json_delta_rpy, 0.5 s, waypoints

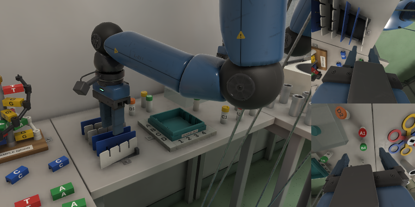R 477 -313 125, 0 0 -100, 0 -100 0, 94. L 309 304 125, 0 1 -100, -98 -19 0, 38. Base. Camera -217 525 452, 75 -51 -42, -55 -84 3

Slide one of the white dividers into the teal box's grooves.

{"right": {"position": {"x": 0.3, "y": -0.1, "z": -0.3}}, "left": {"position": {"x": 3.6, "y": -2.3, "z": -48.9}}, "base": {"forward": 0.1, "left": 0.0, "turn_left": 0.0}}
